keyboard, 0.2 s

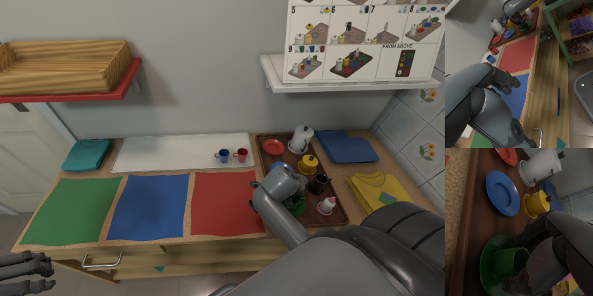R 246 608 315, 29 93 -21, 53 3 85, 38, tips 17 16 123, 26 72 125, 6 70 124, -14 42 56. L -370 421 21, 0 100 0, -79 0 -61, 96, tips 17 13 122, 29 -106 123, 6 -107 125, -18 -107 121. Base. Head -28 48. Camera 659, 0 74 67, 100 0 0

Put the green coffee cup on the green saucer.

R> r3 x15
